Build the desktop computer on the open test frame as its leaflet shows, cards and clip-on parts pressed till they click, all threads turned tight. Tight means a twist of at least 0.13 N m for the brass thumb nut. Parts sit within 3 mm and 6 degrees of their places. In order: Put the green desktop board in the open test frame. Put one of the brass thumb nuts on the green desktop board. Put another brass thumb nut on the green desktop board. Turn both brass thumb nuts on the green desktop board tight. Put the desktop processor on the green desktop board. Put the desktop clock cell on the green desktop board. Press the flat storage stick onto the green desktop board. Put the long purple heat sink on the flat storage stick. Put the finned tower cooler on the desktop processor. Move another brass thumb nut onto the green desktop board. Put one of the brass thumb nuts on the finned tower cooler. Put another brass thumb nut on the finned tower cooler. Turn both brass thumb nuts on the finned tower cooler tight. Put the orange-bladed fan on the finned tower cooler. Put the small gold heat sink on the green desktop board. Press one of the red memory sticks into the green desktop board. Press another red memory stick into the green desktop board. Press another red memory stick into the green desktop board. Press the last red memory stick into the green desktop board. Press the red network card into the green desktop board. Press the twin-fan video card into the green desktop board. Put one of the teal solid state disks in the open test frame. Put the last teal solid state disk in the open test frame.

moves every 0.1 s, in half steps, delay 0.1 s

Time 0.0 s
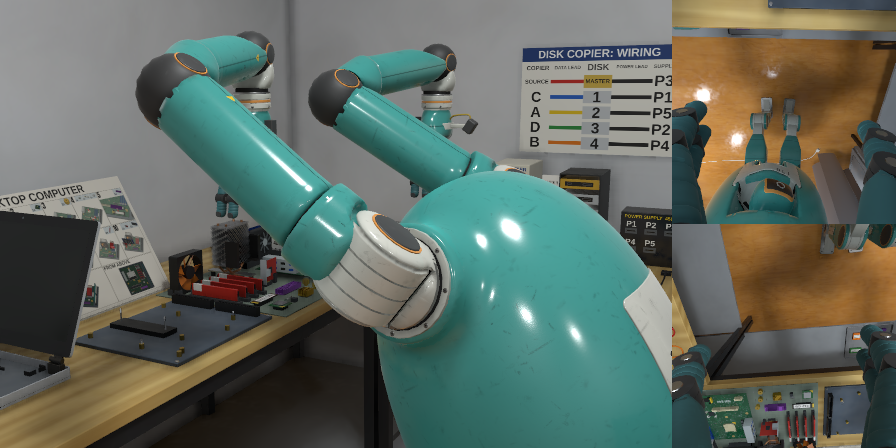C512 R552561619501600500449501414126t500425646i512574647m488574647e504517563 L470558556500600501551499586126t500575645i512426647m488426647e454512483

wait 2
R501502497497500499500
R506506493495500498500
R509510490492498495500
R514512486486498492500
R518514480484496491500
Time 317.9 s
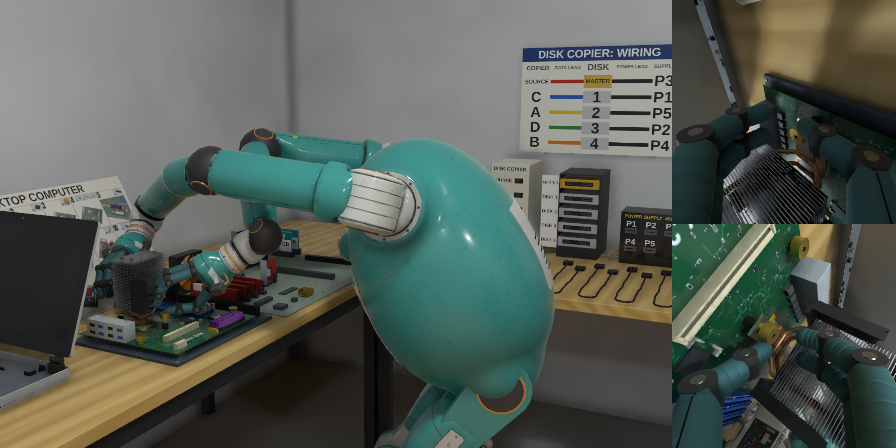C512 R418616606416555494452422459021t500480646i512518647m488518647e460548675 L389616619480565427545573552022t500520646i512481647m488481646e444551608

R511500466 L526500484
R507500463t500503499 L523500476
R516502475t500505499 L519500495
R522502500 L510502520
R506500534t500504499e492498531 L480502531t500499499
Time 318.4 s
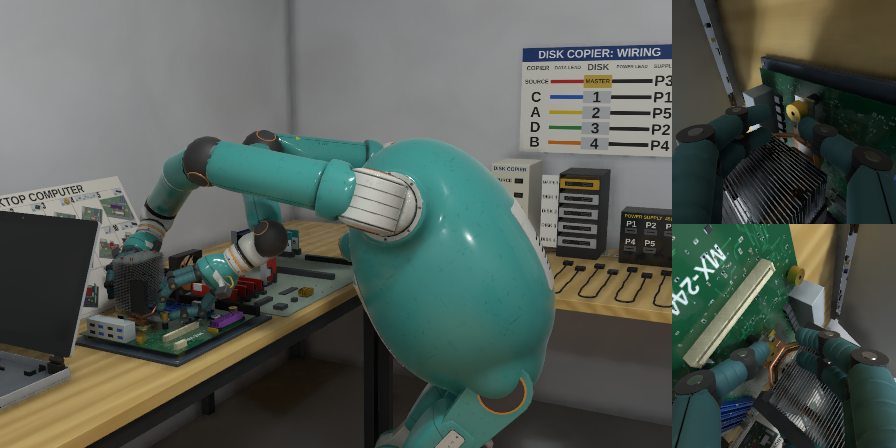C512 R422616600417555494452423458021t500480646i512518647m488518647e462549669 L395616618480565427545573552023t500521646i512481647m488481646e443546603

R482498549t500501500 L455502521
R471500526t500499500 L464502496
R477500490 L492502478500500500500
R495500474 L513498478
R510500475 L523498487
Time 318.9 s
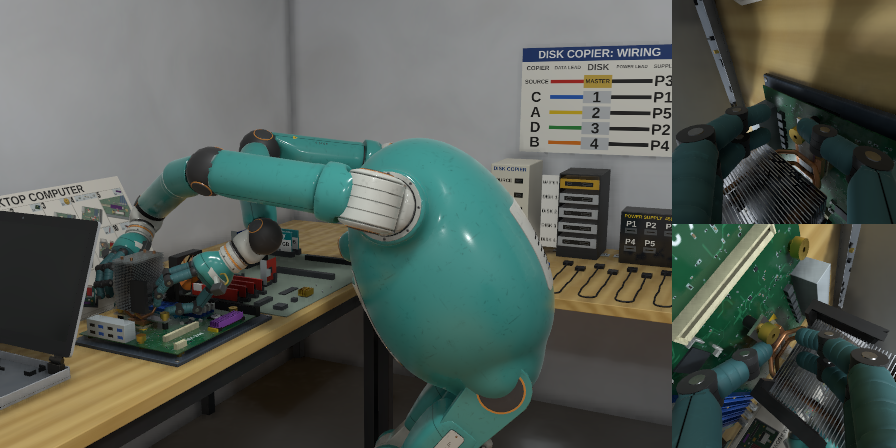C512 R418616606416555494452422459021t500480646i512518647m488518647e460548675 L389616619480565427544573552022t500520645i512481647m488481646e444551608

R509500467 L526498484e497472482
R506500464t500503500 L524500478t500500501
R520500473t500505499 L520500497
R530502489t500507499 L514504520t500498500
R521502505 L509502524
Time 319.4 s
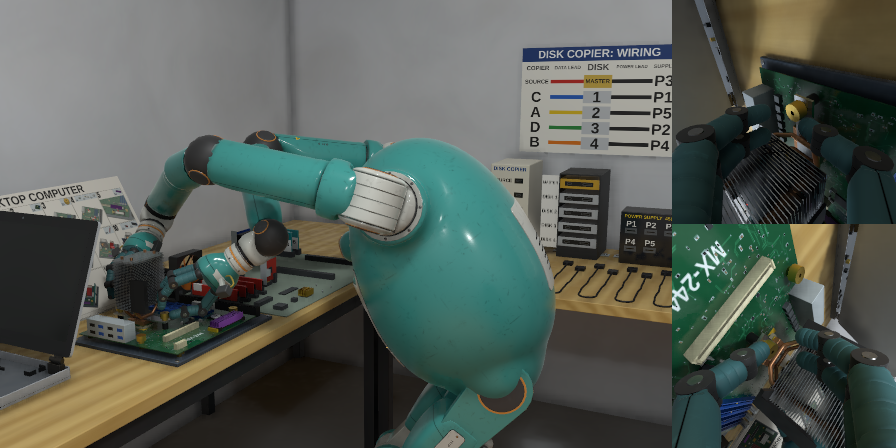C512 R422616601417555494452423458021t500480646i512518647m488518647e462549670 L395616618480565427544573553023t500521646i512481647m488481646e443546604

R509500507t500501500
R503500501t500499500
hold
R497500503 L494500500
R485500527 L471500507
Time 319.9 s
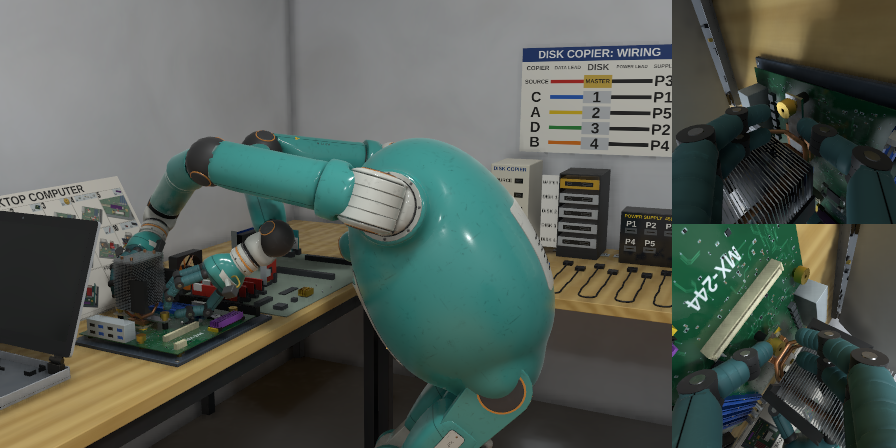C512 R424616601416555493453422459020t500481645i512518647m488518647e462549670 L396616620480565427545573552022t500520646i512481647m488481646e444547606

R472500545 L450500508
R471500524 L462500495
R478500493 L490500480
R495500476 L513498478
R509500473 L523498487
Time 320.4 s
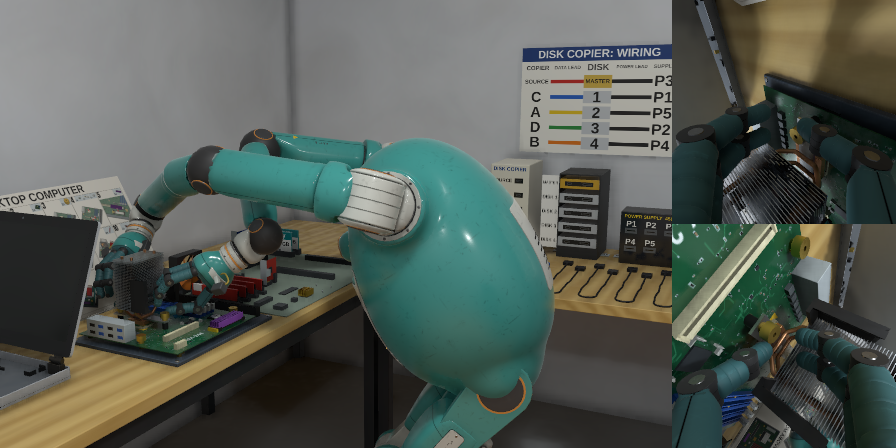C512 R418616606416555494452422459020t500481645i512518647m488518647e460548675 L389616619480565427545573552022t500520646i512481647m488481646e444551609

R510500469 L526500484
R507500463 L524500478
R520500473 L519500495
R528502494t500506499 L510502520
R506502532 L479502529
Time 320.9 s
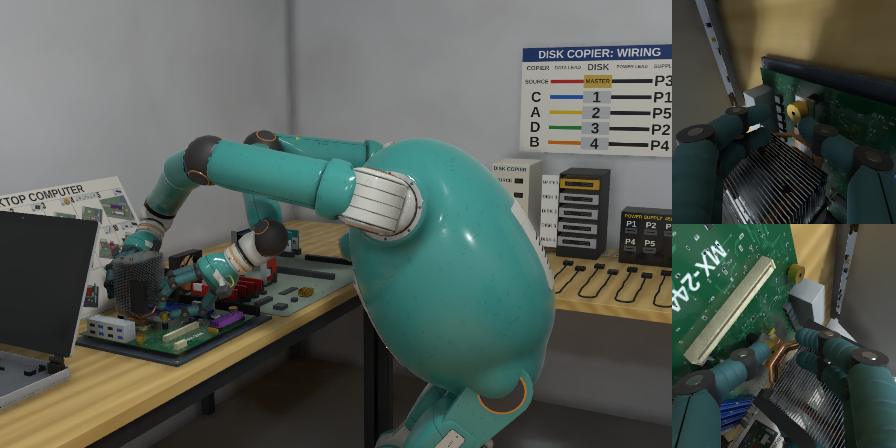C512 R422616601417555494452423458021t500480646i512518647m488518647e462549670 L395616618480565427544573553023t500521646i512481647m488481646e443546604

R480498550t500501500 L455500521499500498500
R471500526t500499500 L464500496
R479502491 L492502478
R496500474 L513500478
R510500475 L524498489
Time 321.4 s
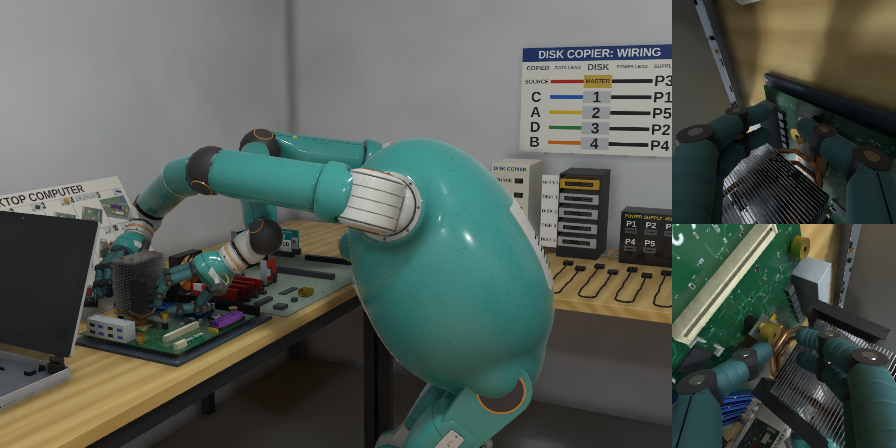C512 R418616606416555494452422459021t500480645i512518647m488518647e460548675 L389616619481565427545572553022t500520646i512481647m488481646e444551608

R508500469 L527498486
R504498466t500503500 L524500478
R520500473t500504500 L519500495
R526502496t500506499 L515502518
R506502532 L509502524
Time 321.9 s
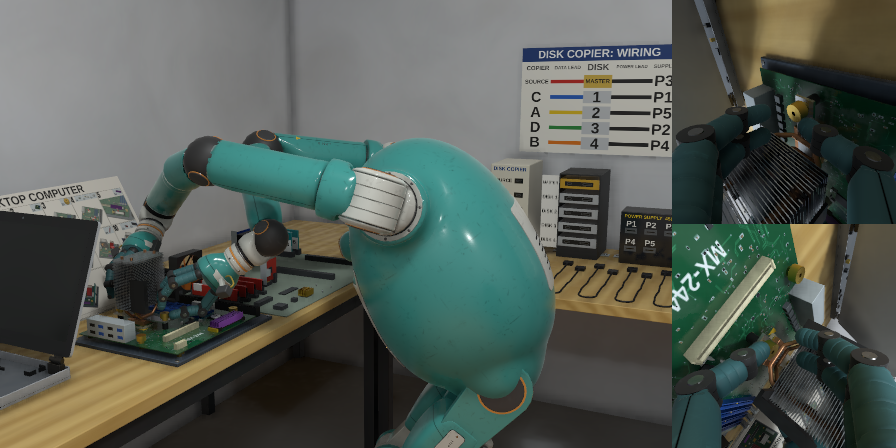C512 R423616601417555493452423458020t500481646i512518647m488518647e462548670 L395616618481565427545572553022t500520646i512481647m488481646e443547605

R480498550t500501500
R473500525t500499500
R479502491
R495500474
R508500476
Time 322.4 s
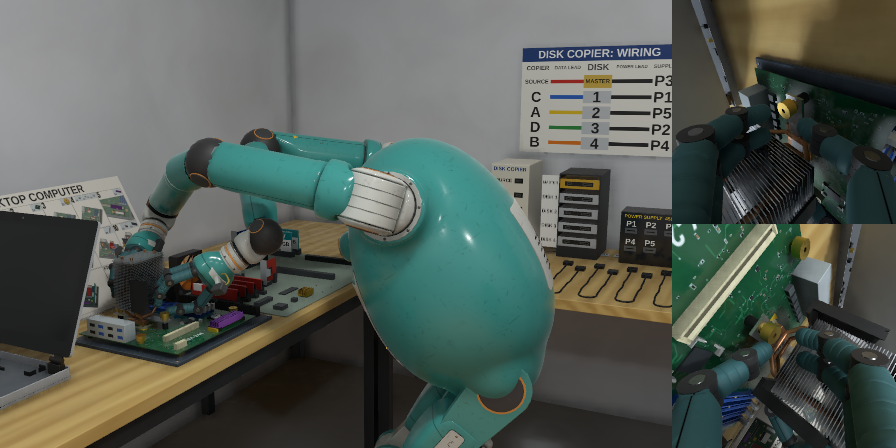C512 R418616606416555494452422459021t500480646i512518647m488518647e460548675 L395616620481565427545572552022t500520646i512481647m488481646e444547606

R508500469
R504500466t500503500
R520500473t500505500
R525502499t500506499
R508502531t500505499
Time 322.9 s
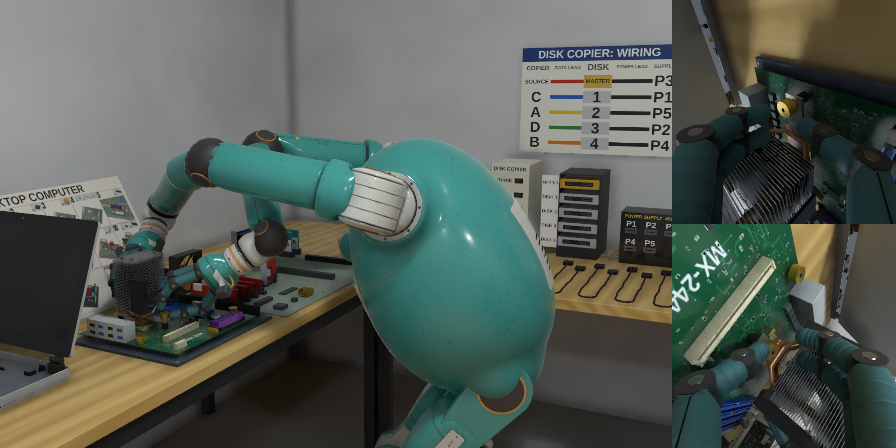C512 R422616601417555494452423458021t500480646i512518647m488518647e462548670 L396616620481565427545572553022t500520646i512481647m488481646e444547606

R480498548t500500499
R471500526t500499500
R478502493
R495500476
R510500475
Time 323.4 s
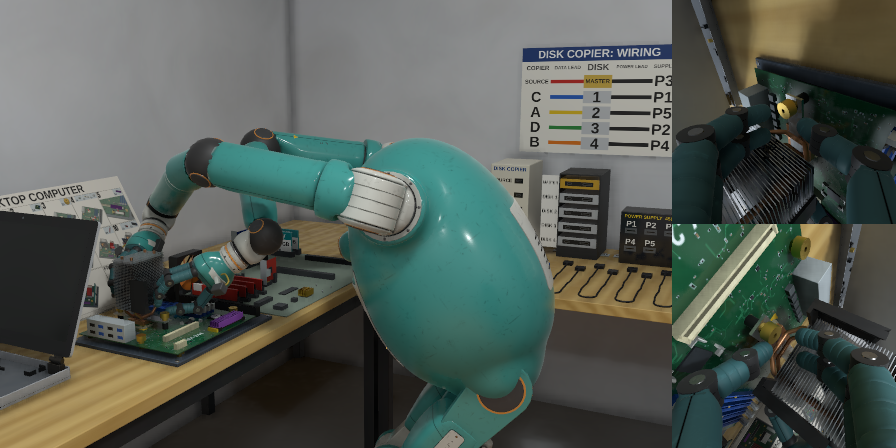C512 R418616606416555494452422459020t500481645i512518647m488518647e461548675 L395616620481565427545572552022t500520646i512481647m488481646e444547606

R510500469
R504500466
R517500477t500504499
R524500502t500505499
R522500509
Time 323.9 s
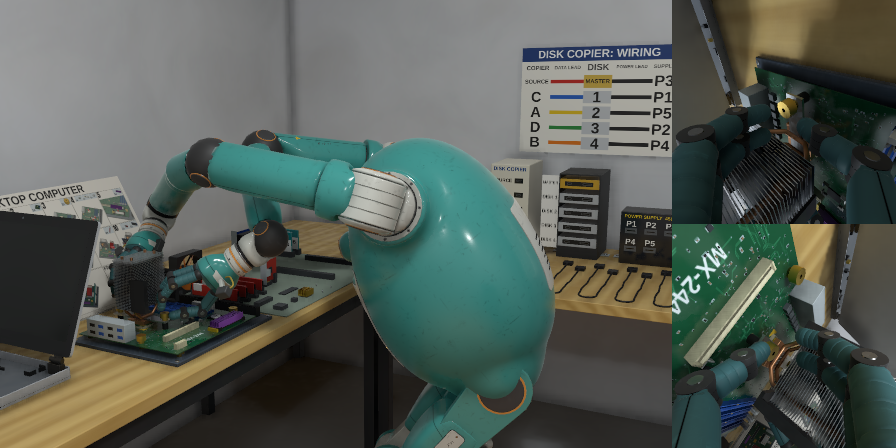C512 R422616601417555494452423458021t500480646i512518647m488518647e462548670 L395616620481565427545572553022t500520646i512481647m488481646e444547606

R510498505t500501500
Rt500499500
hold
L500498500t500499500
R500492500499502498500 L500492500503500501500i500501500m500501500
